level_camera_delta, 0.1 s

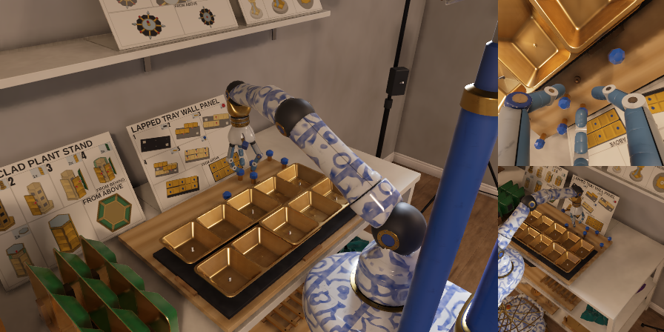R -12 681 1178, 7 100 -4, -93 8 36, 41, tips 0 -34 146, 22 13 146, -22 13 146. Base. Camera 810, 0 50 87, 100 -1 0

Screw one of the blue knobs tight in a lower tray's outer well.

R513501524501495504501t500504500i502502501m498501501
